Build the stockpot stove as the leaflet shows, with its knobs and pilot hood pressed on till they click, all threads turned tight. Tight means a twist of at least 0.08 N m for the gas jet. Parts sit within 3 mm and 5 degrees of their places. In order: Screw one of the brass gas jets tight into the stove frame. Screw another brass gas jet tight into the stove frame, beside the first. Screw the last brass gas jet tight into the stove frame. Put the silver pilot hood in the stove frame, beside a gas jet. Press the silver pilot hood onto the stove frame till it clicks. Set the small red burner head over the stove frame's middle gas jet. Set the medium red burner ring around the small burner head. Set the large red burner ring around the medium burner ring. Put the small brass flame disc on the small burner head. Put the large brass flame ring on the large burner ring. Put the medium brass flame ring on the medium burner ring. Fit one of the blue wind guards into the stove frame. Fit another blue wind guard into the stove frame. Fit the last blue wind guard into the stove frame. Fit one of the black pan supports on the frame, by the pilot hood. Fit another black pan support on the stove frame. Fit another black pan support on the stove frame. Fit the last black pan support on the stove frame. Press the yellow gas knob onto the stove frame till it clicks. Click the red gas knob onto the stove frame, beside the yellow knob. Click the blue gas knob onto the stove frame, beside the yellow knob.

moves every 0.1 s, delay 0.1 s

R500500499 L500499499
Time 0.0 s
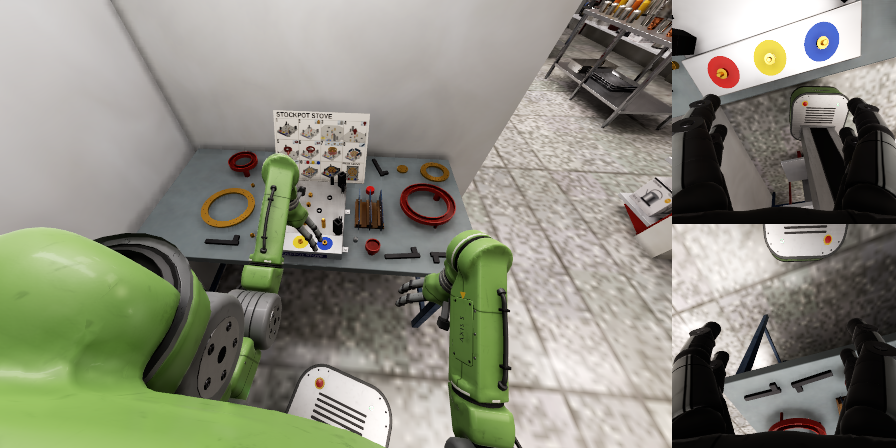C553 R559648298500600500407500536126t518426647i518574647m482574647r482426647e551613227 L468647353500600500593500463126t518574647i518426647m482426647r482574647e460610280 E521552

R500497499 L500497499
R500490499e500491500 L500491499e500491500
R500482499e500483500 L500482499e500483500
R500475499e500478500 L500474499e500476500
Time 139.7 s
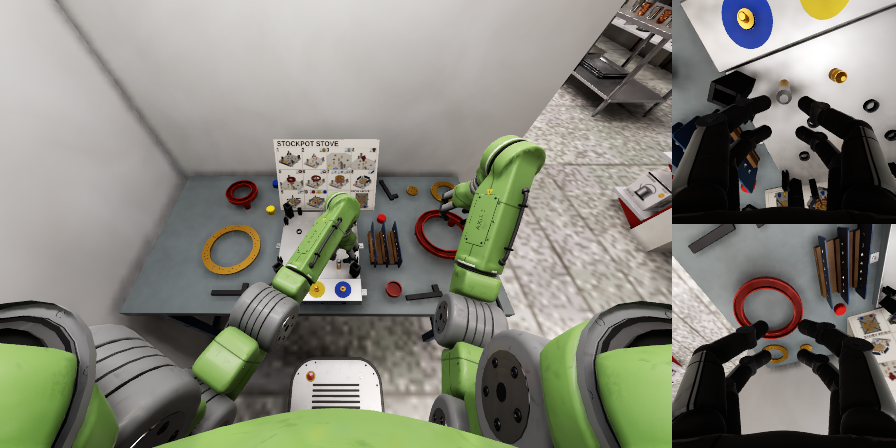C555 R585630350509596526405500532030t518477646i518523647m482523647r482477647e558610272 L504679344500600500407500536027t518522647i518479647m482478647r482522646e467611276 E500555

L499517499i500501500
L499510499
hold
hold
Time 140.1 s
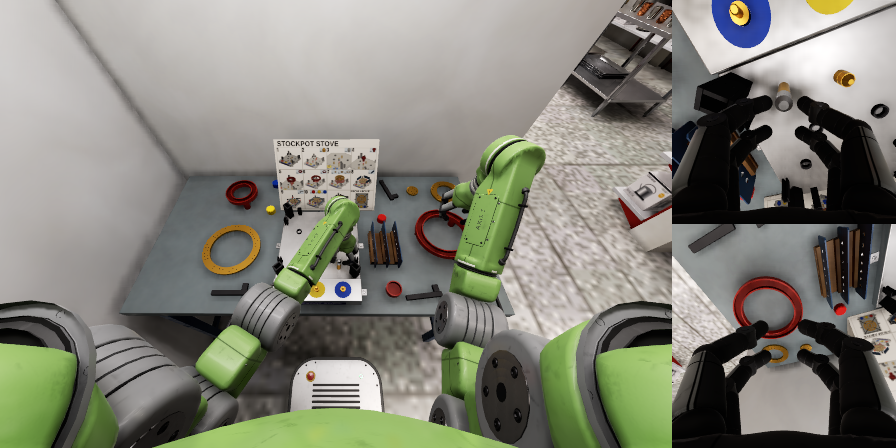C555 R585630350509596526405500532030t518477646i518523647m482523647r482477647e558610272 L504684344500600500407500536025t518521647i518480646m482479647r482521646e467613276 E500555

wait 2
Lt500497500i500502500m500503500r500498500
Lt500494500i500504500m500505500r500492500
Li500504500m500505500r500491500
Lt500494500i500505500m500505500r500495500
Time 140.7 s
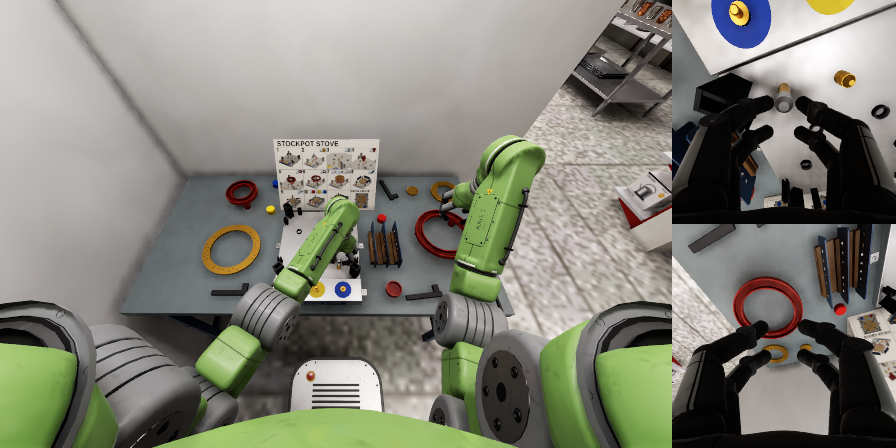C555 R585630350509596526405500532030t518477646i518523647m482523647r482477647e558610271 L504684344500600500407500535020t518518647i518482646m482481647r482519646e467613276 E500555

Lt500499500i500505500m500505500r500496500
Lt500496498i500505498m500505498r500496498
Lt500490495i500514494m500513494r500487494
Lt500483492i500522489m500519490r500480490
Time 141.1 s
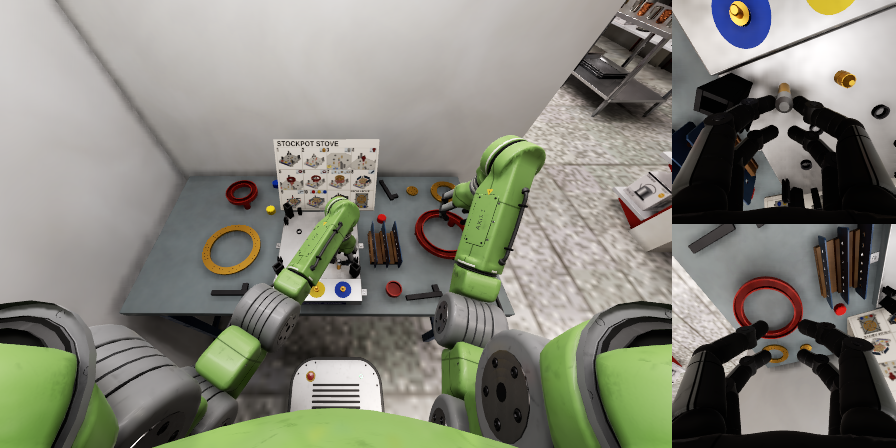C555 R585630350509596526405500532030t518477646i518523647m482523647r482477647e558610272 L504684344500600500407500536015t518515647i518485647m482487646r482512646e467613276 E500555

Lt500483492i500524488m500518490r500482490
Lt500483492m500515492r500484492
hold
L499497498m500515493r500485493
L499496498
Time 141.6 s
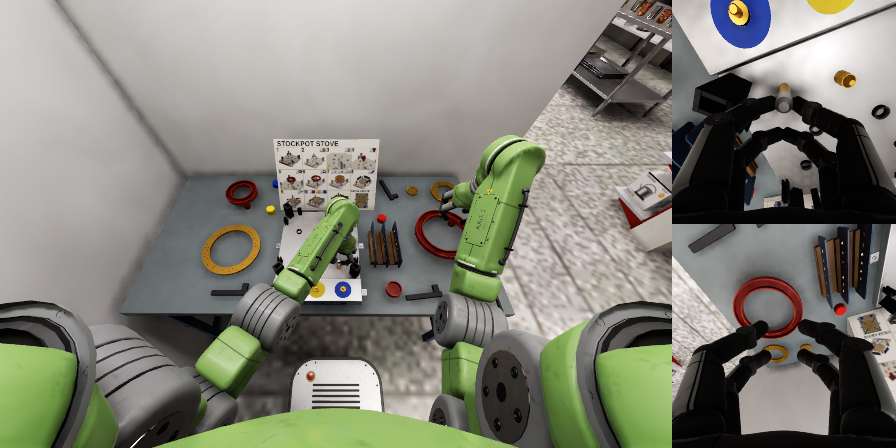C555 R585630350509596526405500532030t518477646i518523647m482523647r482477647e558610271 L504685344500600500407500535012t518513646i518486646m482494643r482504643e467613276 E500555

hold
hold
hold
Lt500491497i500513495m500508496r500492496
Lt500499500i500501500m500501500r500499500
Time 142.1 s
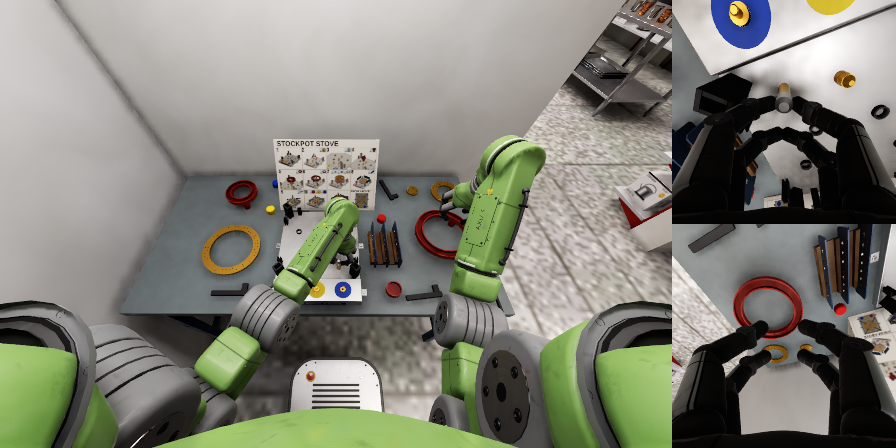C556 R585630350509596526405500532030t518477646i518523647m482523647r482477647e558610271 L504684343500600500406500535012t518513646i518486646m482494643r482504643e467613275 E500555

Lt500501500i500499500m500499500r500501500
Lt500501500i500499500m500499500r500501500
Lt500502499i500499499m500498499r500502499
Lt500502499i500498499m500498499r500502499
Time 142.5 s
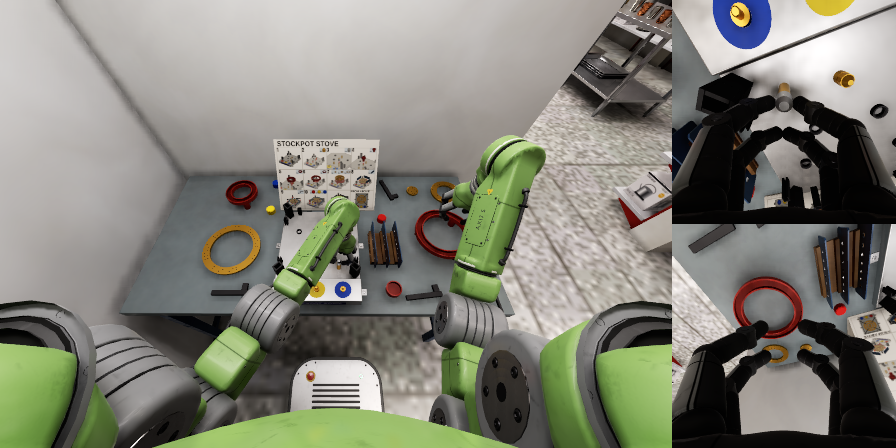C555 R585630350509596526405500532030t518477646i518523647m482523647r482477647e558610271 L504684344500600500407500536017t518516647i518483647m482491644r482506644e467613276 E500555

Lt500505499i500495499m500492501r500510501
Lt500504500i500495500m500491502r500512502
Li500498501m500491503r500511503
L500499499i500498501
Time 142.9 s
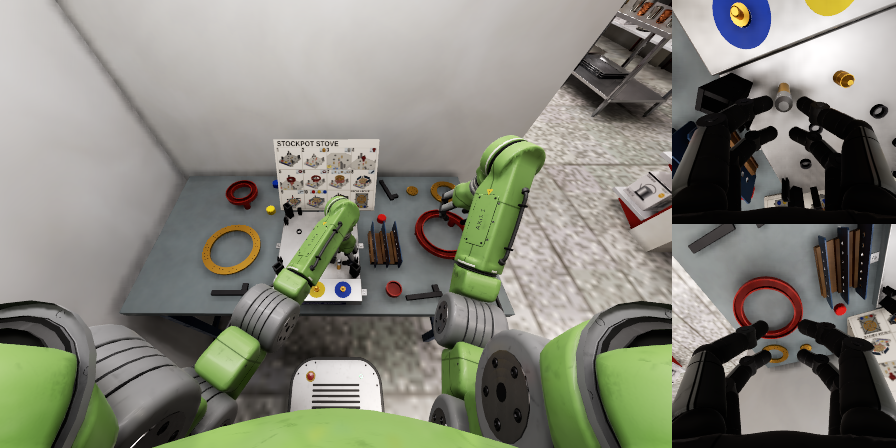C555 R585630350509596526405500532030t518477646i518523647m482523647r482477647e558610271 L504684344500600500407500536024t518520646i518480646m482484645r482516644e467613276 E500555

L500492499
L500481499m500498501r500502501
L499478499
L499487499m500499500
